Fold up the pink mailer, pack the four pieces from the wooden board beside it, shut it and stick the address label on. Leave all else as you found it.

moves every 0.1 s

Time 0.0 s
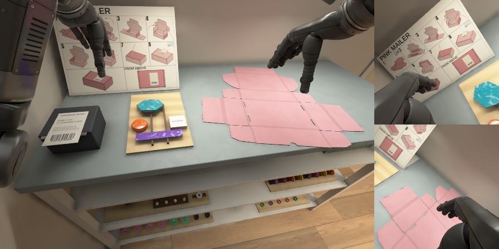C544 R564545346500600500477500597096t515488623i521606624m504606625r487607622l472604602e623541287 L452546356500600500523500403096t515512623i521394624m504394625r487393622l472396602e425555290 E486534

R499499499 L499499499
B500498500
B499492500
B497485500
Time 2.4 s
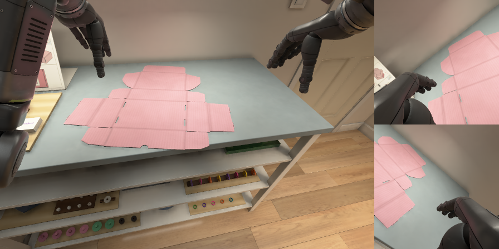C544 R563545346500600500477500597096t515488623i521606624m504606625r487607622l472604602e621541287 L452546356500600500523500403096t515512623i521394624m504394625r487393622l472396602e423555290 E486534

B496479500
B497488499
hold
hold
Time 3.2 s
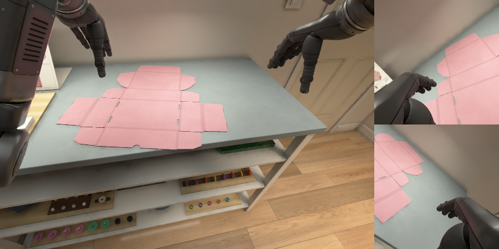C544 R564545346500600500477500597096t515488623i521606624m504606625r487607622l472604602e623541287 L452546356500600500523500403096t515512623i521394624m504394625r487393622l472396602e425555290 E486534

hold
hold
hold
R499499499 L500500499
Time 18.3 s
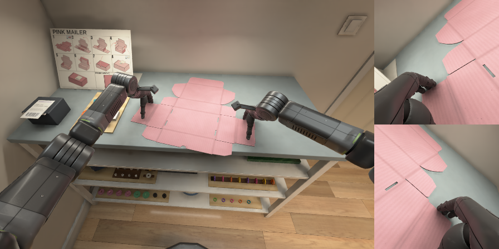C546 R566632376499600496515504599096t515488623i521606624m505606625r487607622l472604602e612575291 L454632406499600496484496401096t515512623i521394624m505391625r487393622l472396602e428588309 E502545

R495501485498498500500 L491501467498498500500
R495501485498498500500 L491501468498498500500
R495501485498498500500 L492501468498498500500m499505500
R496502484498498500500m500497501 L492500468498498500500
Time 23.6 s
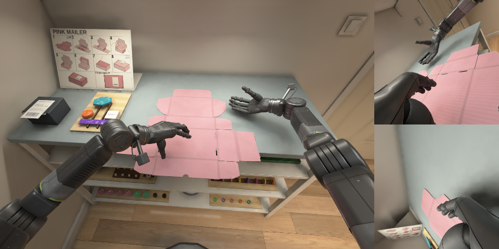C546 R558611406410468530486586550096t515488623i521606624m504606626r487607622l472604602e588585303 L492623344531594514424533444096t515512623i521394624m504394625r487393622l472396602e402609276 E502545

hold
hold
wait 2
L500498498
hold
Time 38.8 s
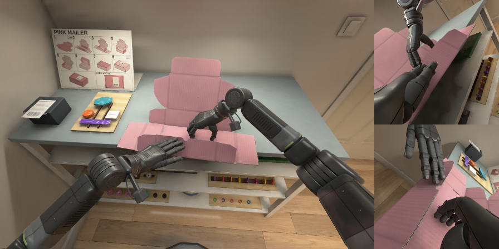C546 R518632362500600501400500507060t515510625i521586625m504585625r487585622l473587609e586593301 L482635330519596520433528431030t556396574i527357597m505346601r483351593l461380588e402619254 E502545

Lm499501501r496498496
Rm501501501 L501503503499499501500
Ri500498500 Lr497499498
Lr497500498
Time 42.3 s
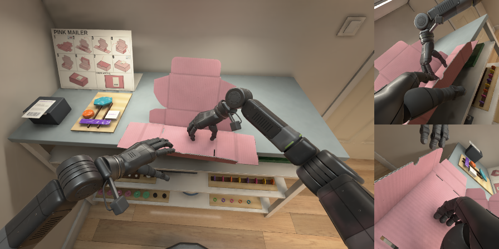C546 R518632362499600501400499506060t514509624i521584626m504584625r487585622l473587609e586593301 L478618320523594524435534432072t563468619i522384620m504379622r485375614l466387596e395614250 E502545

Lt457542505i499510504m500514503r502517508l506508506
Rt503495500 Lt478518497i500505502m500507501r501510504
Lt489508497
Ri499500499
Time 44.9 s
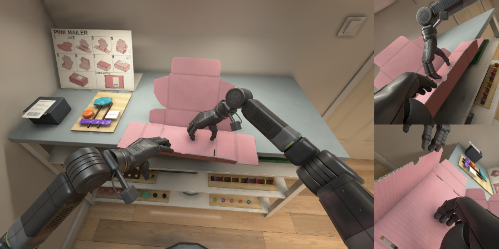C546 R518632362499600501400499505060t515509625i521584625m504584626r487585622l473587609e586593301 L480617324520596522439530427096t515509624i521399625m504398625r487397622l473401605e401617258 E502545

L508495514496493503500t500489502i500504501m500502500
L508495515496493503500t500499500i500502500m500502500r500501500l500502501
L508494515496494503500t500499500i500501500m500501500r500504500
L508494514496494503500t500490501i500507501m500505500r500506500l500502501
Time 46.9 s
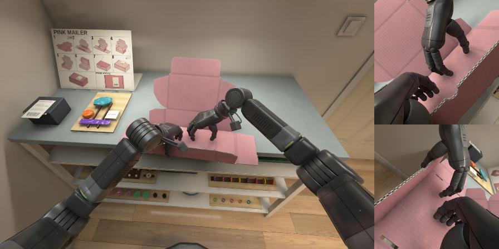C546 R518632362499600501400499505060t515510624i521584626m503585625r487585622l473587609e586593301 L490631350503600507461508408067t515495624i521414626m504413625r488413622l472411609e424619280 E502545

Rm500500501 L501520500
R505506499t503493500i499503500m500502501r500502500l500500501 L501515500t499498500
R505494499i500504500m500503501 L500515500t500498500
R504478498499503500500m501502501l500501500e510491501 Lm500499501
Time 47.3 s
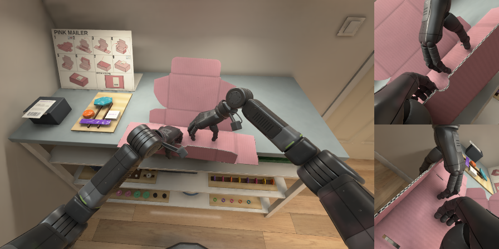C546 R519631361500600500400500506067t517504624i520586625m503587626r487586622l473588610e587592301 L490633350505599511461512409064t515494624i521415625m504415624r488413622l472411609e423620277 E502545

R501462498500507501500t498502500i501500500m501500500e514486502 Lt500498500
R502461494501511501500t497504500m501499499 Lt500497500i500498500m500498502
R506472491500516500500i500499500
R510481489500519500500t499500500i500501500m500501499r500502500l500502499 Li501497500
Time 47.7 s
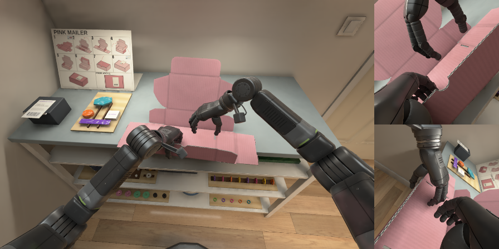C546 R519618359500600501401499517066t515506624i521587625m504587626r487587622l473588609e593588300 L490633350505599512461513409064t515494624i521415625m504415624r488413622l472411609e423621277 E502545

R511486489499520500500m500502500 Lt500497500i501497501m500497502
R511489489499520500500t500499500m500501500r500501500l500501500
R511490489499520500500t500501500l500499501 Lm500497503
R511491489499520500500t500501500m500499500r500499500l500499501 Lt501497500i501496500
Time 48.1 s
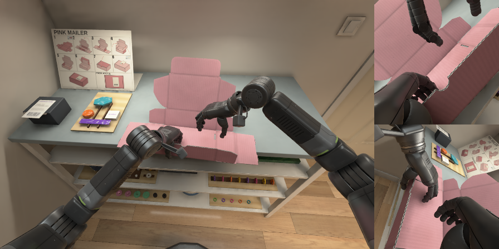C546 R524612353500600501412499548067t515506624i521588625m504588625r487588622l473590609e601588295 L490633350505599512461513409064t515493624i521415626m504414625r488413622l472411609e423621277 E502545

R511493490499520500500i500499500 Li501496500
R511495490499519500500 Lt501496500m500496502
R511497489500519500500 Li500499500m500496503
R511498489500520500500 Li499502500
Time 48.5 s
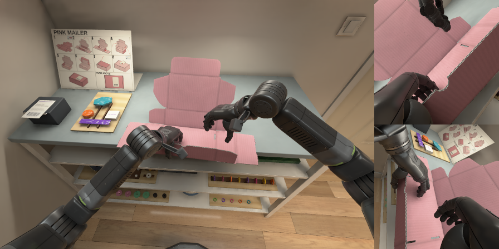C546 R529609348500600501429499570066t515506624i521587625m504587625r487588622l473588609e607589291 L490633350505599512461513409066t515493624i522411625m504415624r488413622l472411609e422621277 E502545

R511500489499520500500 Li499503500m500495504
R510501489499520500500 Lt500496501
R511503489499520500500
R511503489499520500500t500499500i500501500m500501500r500501500l499502499 Lt500495501
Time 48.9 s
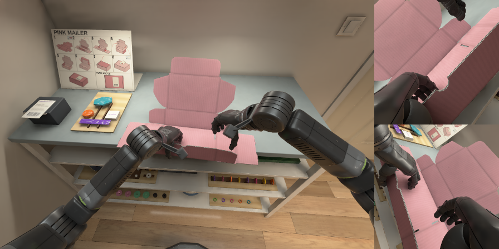C546 R533609343500600501452499588066t515506624i521587625m504587625r487588622l473588609e610590287 L490633351505599512461513409064t515494625i521414625m504415625r488413622l472411609e422621277 E502545

R511503490499520500500 Lt500495500m500494503
R508502493500516500500 Lt500498500m500498502r500502500l500502500
R504501497i500501500 Lt500493500i500504500m500501501r500506500l500506500
Lt501488499i500507500m500504500r500506500
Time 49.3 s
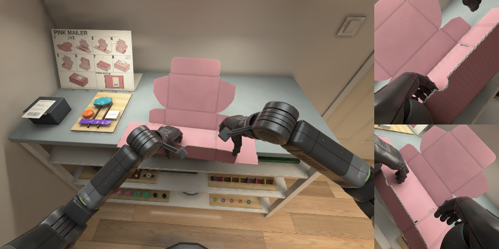C546 R537610339499600501472499596067t515506624i521588625m504588625r487588622l473587610e611592285 L490633351505599512461513409064t515493625i521414625m504415624r488415622l472414609e422621277 E502545

Lt501485499i500508500
Lt500488500i500506500
Lt500492500i500504500m500502501
Lt500495500i500503500
R500501503 Lt500496500i500502500m500501501
R501502504499500500500 Lt500498500i500501500
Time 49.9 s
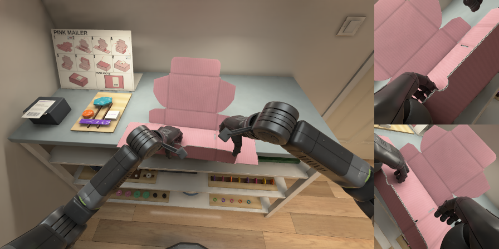C546 R537610339500600501471499596067t515506624i521588625m504588625r487588622l473587610e610592285 L490633351505599512461513409064t515493625i520414625m504415624r488419622l472417609e422621277 E502545

R501502504 Lt500499500m500500501
hold
Lt500499500i501500501
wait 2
R500524504500503500500 Lt500499500
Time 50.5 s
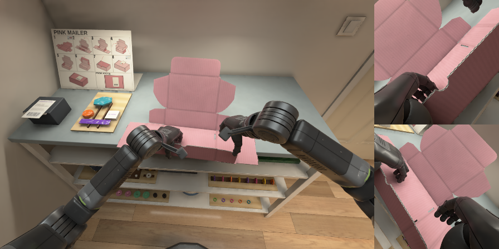C546 R537611339500600500471500596067t515506624i521588625m504588625r487588622l473587610e611592285 L490633350505599512461513409065t515494624i521414625m504415624r488419622l472417609e422621277 E502545

R501544507500507500500 L500513500495500502500
R503542518500512500500
R504524531500516500500
R497510537500518500500
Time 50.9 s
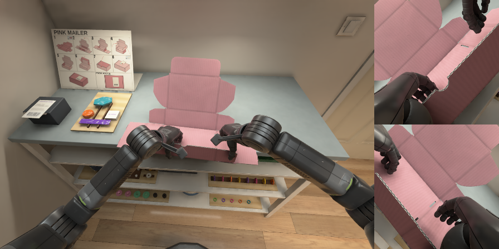C546 R538625346499600500486500599068t515505624i521588625m504588625r487589622l473587610e607598283 L490633351505599512461513409065t515494624i521414625m504415624r488419622l472417609e422621277 E502545

R489504535500519499500
R477500526500518500500 L499514499
R469499517500515500500t502502500e461503524
R465499507500510500500t503502500e465502519 Lt500499500
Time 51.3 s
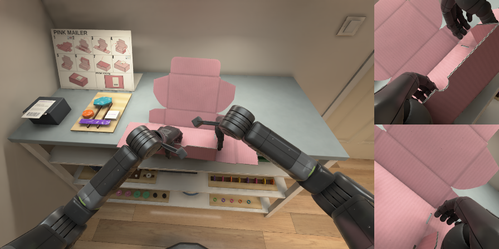C546 R530626356499600499511501599068t513505624i521588625m504588625r487589622l473587610e592601292 L490633350506599512461513409065t515495624i521414625m504416624r488419622l472417609e422621277 E502545

R466499500e470502514
R468500494t503501500e475503509
R473500492t503500500
R485500495t502499500
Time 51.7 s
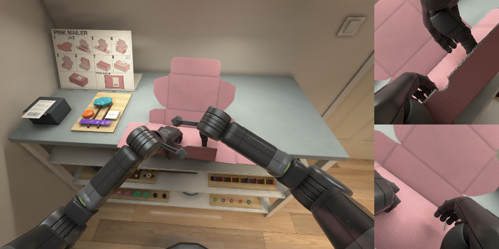C546 R519626355500600500515500599066t515507624i521588625m504588625r487589622l473587610e582602296 L490634350506599512461513409065t515495624i521414625m504415624r488419622l472417609e423621276 E502545

R498501499500500500500
R518501505t503494500 L500513500t500498500
R538501509500499500500t502493500
R552500507500494500500
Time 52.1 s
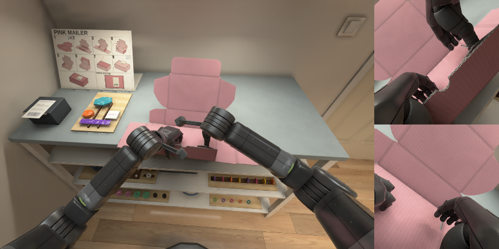C546 R524626356500600500514500599067t517506624i521588625m504588625r487589622l473587610e587601295 L490634350506599512461514409065t515494624i521414625m504415624r488419622l472417609e423621276 E502545

R554501500501488500500t500495500i500502500m500502500r500502500l499505498 Lt500499500
R553501497503485500500t499498500e556488468
R553500498506485500500t498499500i500503500m500503500r500503500l499506498e556484463
R552500503508486501500t498499500m500503500r500503500l499506498
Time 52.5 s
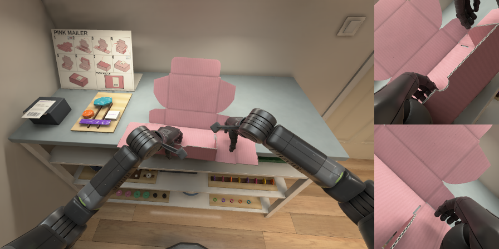C546 R543626355500600503498497600073t516502624i521590625m504590625r487590622l473588609e608597282 L490634350506599512461513409065t515494624i521414625m504415624r488419622l472417609e422621277 E502545

R548500511508486501500i500502500
R535501528507488501500 Lt499500500
R520501544505491501500
R510502552503493501500
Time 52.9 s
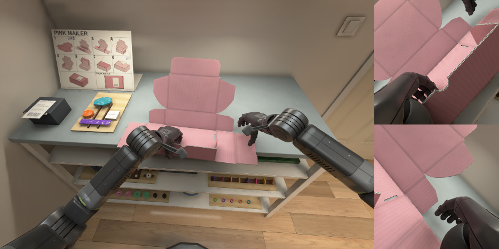C546 R560626363497599514480486597076t515501624i521592626m504592625r487593622l472593608e617592276 L489634351505599512461513409065t515494624i520414625m504415624r488419622l472417609e422621277 E502545

R504502550503494501500
R488501536502496500500 Lt500499500
R472501517501498500500
R473501493501500500500 Lt500499500
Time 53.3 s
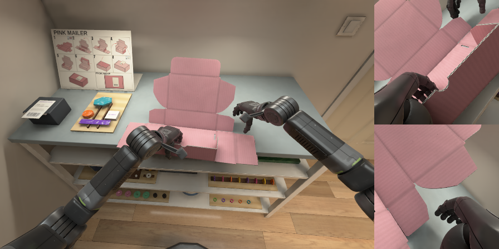C546 R559626379495599516473483595076t515501624i521592626m504592625r487593622l472593608e610592285 L490634350505599512461513409065t515495624i520415625m504416624r488419622l472417609e422621276 E502545

R485501473502503500500
R493501462503504501500e516506477
R493501462502504501500
R491504466499506500500
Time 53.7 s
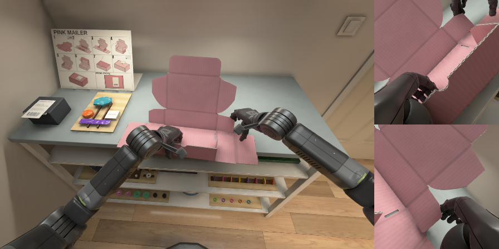C546 R552625366495598521477479595078t515501624i521595625m504592625r487593622l472593608e614595277 L490633351505599512461513409065t515495624i520414625m504416624r488419622l472417609e422621277 E502545

R488503471496508499500i500497500
R484502477492510499500i501497500
R480502481490511499500i501497500
R477501487490511499500
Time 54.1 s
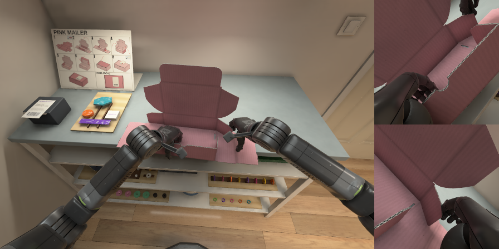C546 R547626355498599513490487599076t515501624i521592625m504592625r487593622l472593608e611599277 L490633351505599512461513409065t515495624i520414625m504416624r488419622l472417609e422621277 E502545

R474501492490511499500
R471502498491511499500i500499501
R469502502492511499500t500498500i500502501m500502500r500502500l500503499
R470503505495509500500i500503501m500503500r500503500
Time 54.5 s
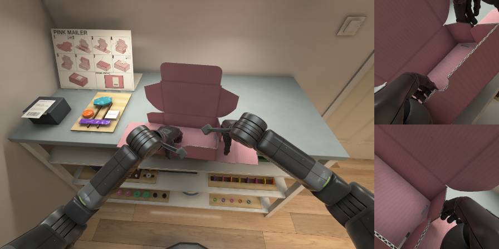C546 R536627352500600502506498600077t515500624i521592626m504593625r487593622l472594608e599602286 L490633351506599512461513409065t515495624i520414625m504416624r488419622l472417609e422621277 E502545

R471502508498508500500t500498500i501504500l500503499
R474503511499505500500t500497500i501505500m500504500r500504500l500503499
R475503513500503500500t502497500i501505499e476498515
R478503513t503493500i501507499m500505500r500505500l500504498e479497512
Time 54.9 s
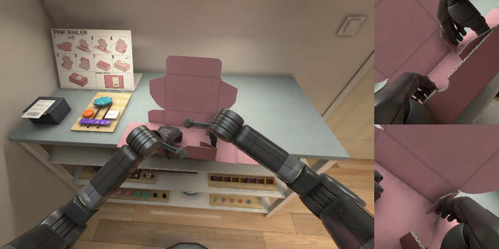C546 R527627355499600500514500599083t513498624i521597626m504597625r487597622l472597606e587604292 L490633350505599512461513409065t515495624i521414625m504416624r488419622l472417609e422621277 E502545

R480503512t503494500m500503500r500503500l500502499e481498510
R483503510t502492498i501507498m500505500r500505500l500504498
R487504508t502494498i500506498
R493503505t502494498
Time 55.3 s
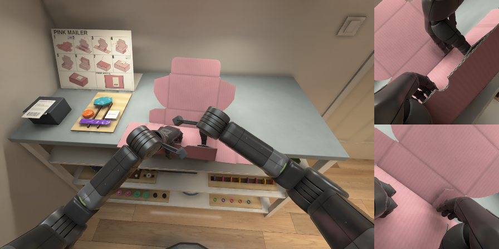C546 R519629359500600500515500599096t515490623i521605624m504603625r487603622l472602604e581603296 L490633350506599512461513409065t515495624i521414625m504415624r488419622l472417609e423621277 E502545

Ri500502499
Rt501498499i500499500
Rt500499499i500498501
Rt500501500i500496502
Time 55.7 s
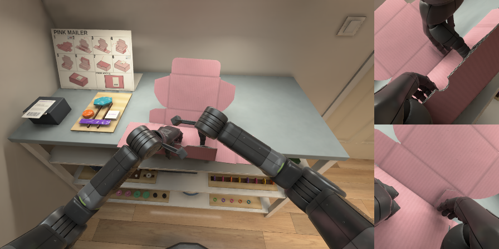C546 R518629359500600501515499599096t516488622i521605624m504603625r487604622l472602603e580603296 L490633350506599512461513409065t515495624i521414625m504415624r488419622l472417609e423621277 E502545

Rt502501500i500494502
Rt502503501i500494502
Rt502504501i500495501
R501501502t501505501
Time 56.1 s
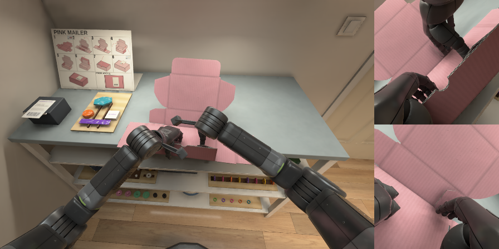C546 R518629359500600501515499599094t518491623i521599626m504603625r487604622l472602603e580603296 L490633350506599512461513409065t515495624i521414625m504415624r488419622l472417609e423621277 E502545

Rt499503501
Rt498502500
hold
Rt498500500
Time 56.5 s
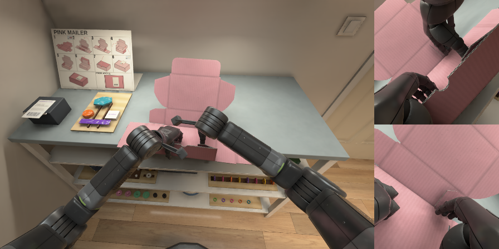C546 R518629359500600501515500599089t517495624i521596626m504603625r487604622l472602603e580603296 L490633350506599512461513409065t515495624i521414625m504415624r488419622l472417609e423621277 E502545

hold
hold
hold
Ri500500501
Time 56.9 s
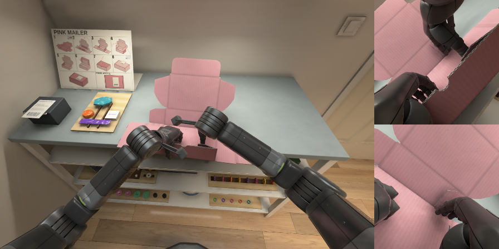C546 R518629359500600501515500599089t515495624i521596626m504603625r487604622l472602603e580603296 L490633350506599512461513409065t515495624i521414625m504415624r488419622l472417609e423621277 E502545

R501500501
R513497497501500499500
R529494491502500499500
R541492487504500499500i500502499
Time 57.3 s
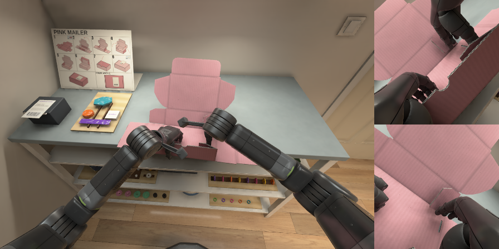C546 R526627357501600503515497599089t515495624i521596627m504603625r487604622l472602603e585603294 L490633350506599512461513409065t515495624i521414625m504415624r488419622l472417609e423621277 E502545

R543493485506500500500i500503499
R542494485507500499500t500499500i500506499e542496474
R540495485507500499500t500496500i500506499e541494473
R527496490505500499500e528495480
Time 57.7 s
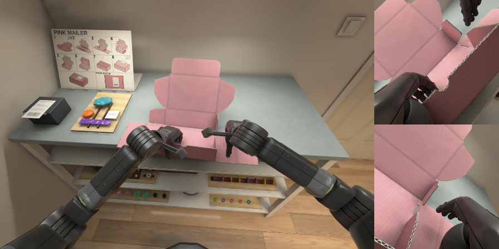C546 R541625351501599512515488598094t515493624i521602626m504603625r487604622l472602603e602602283 L490633351506599512461513409065t515495624i521414625m504415624r488419622l472417609e422621277 E502545

hold
R501500502t500499500
hold
hold
hold
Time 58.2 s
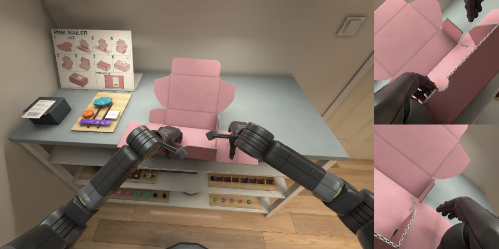C546 R544624350502599514515486598096t515490624i521603625m504603625r487604622l472602603e605602281 L490633351505599512461513409065t515495624i521414625m504415624r488419622l472417609e422621277 E502545

hold
Rt500498500i500503499m500501500
Rt500490496i500512495m500507497r500504498l500501499
Rt500481490i500517490m500517491r500513493l499507495
Rt502477485i500520487m500519488r501517490l499512492
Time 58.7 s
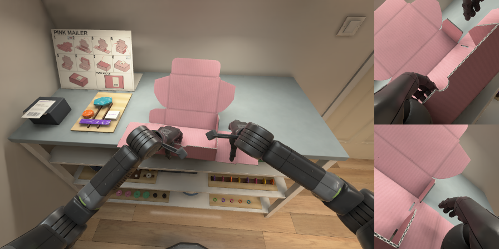C546 R544624350502599514515486598096t515477618i521616619m504615620r487612618l472604602e605602281 L490633351506599512461513409065t515495624i521414625m504415624r488419622l472417609e422621277 E502545

Rt499483487i500516487m500519487r501518489l497520483
Rt500492493i500510491m500512491l497519482
Rt499497496r500510493
Ri500502498r500506495l499506493
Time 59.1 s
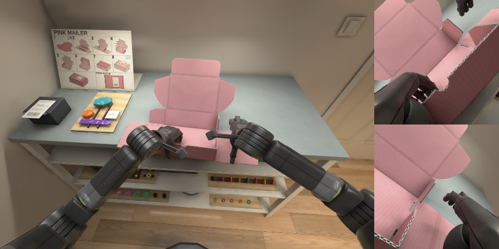C546 R544624350502599514515486598096t515464607i521629608m504630609r488629607l469624584e605602281 L490633351506599512461513409065t515495624i521414625m504415624r488419622l472417609e422621277 E502545

R501500500
R510504487501497500500
R522510469502493500500t500501502i500498502m500498502r500498501l501498502
R529515456503490500500t500503502i500498501m500499500
